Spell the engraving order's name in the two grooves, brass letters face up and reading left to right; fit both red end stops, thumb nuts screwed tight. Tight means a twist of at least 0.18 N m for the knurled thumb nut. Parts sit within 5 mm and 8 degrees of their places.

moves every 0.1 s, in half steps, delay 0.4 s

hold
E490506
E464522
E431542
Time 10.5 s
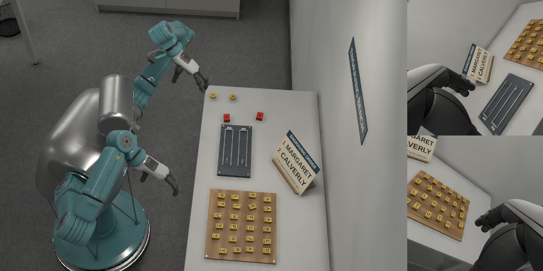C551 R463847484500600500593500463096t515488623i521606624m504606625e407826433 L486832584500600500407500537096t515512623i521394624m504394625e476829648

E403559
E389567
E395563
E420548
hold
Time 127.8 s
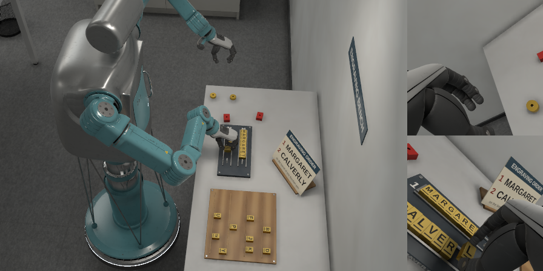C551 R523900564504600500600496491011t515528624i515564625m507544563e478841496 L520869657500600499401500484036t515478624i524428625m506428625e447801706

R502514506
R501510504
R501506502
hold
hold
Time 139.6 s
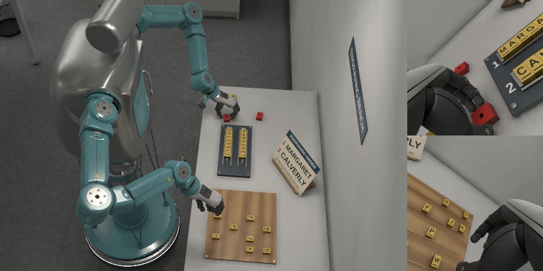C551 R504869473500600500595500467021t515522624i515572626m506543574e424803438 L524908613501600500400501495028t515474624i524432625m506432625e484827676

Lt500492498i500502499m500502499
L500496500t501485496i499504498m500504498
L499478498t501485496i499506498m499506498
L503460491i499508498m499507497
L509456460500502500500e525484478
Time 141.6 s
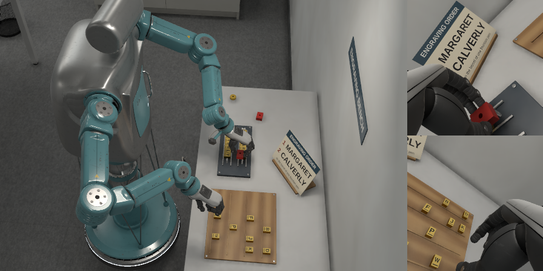C551 R504869473500600500595500467021t515522624i515572626m506543574e424803438 L536897552501600500400501509021t515471624i524436625m506435625e498827624

L507508502494496500500
L509510503
L509512503
L504514501
L499514498
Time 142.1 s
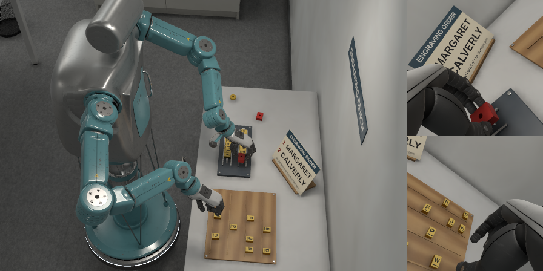C551 R504869473500600500595500467021t515522624i515572626m506543574e424803438 L536897551502600498400502508021t515471624i524436625m506435625e497828624

L498518499t502486496
L498524499
L499520498
L500518500
L500512500
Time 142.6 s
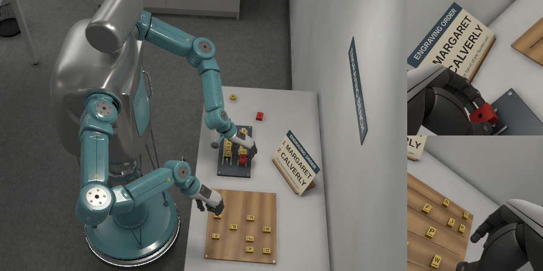C551 R504869473500600500595500467021t515522624i515572626m506543574e424803438 L537900551502600497400502508021t515471624i524436625m506435625e497829623

L500508500
hold
hold
hold
Lt501493498i499503499m500503499
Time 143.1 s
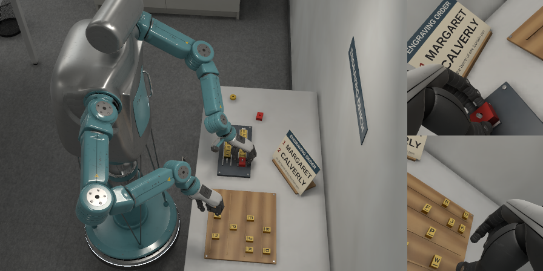C551 R504869473500600500595500467021t515522624i515572626m506543574e424803438 L537905551502600497400502508021t515471624i524436625m506435625e495832622

L500498500t501500500i500501500m500501500
Lt500501500i500499500m500499500
L500496500t500501500i500498500m500498500
L501476502t500501500i500497500m500497500
L503458510t500502500i500497500m500497500e515472516
L514462540t500505500i500495500m500495500
L526480572501502502500
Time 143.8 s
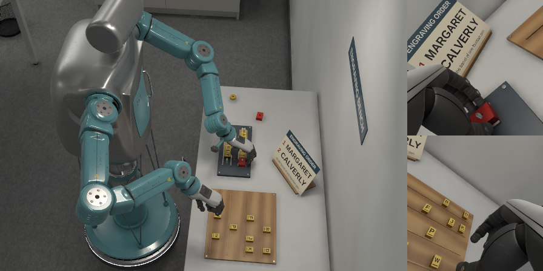C551 R504869473500600500595500467021t515522624i515572626m506543574e424803438 L537905552502600497400502508024t516473624i524435625m506435625e495832622

L532494591501504502500
L533500597502508499500e503482585
L533502597502510499500e498480582
L533504597502510499500e493482580
L533506597500508500500e489484574
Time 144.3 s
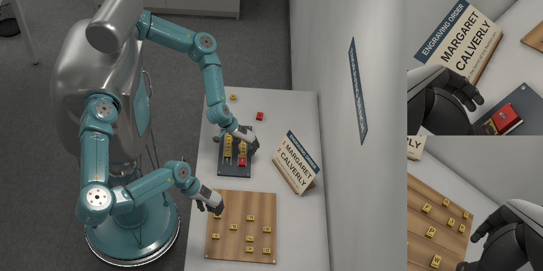C551 R504869473500600500595500467021t515522624i515572626m506543574e424803438 L540898559502600497400502508034t516477624i524429625m506429625e498827631

L533504597500510500500e485482569
L533504597502510499500e484480563
L533504597502508499500
L533508595502508501500
L530510587500508500500
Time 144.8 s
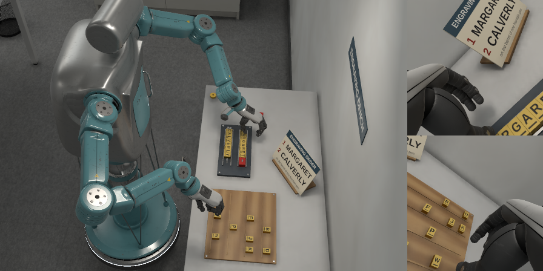C551 R504869473500600500595500467021t515522624i515572626m506543574e424803438 L550899588502600498401502517036t516478624i524428625m506428625e496822657

L521518563500506500500
L511524536
L507518515
hold
hold
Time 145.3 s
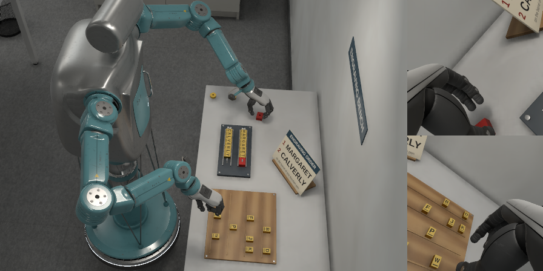C551 R504869473500600500595500467021t515522624i515572626m506543574e424803438 L558900611502600499403502525036t516478624i524428625m506428625e492819668

hold
hold
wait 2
L499500498
hold
hold
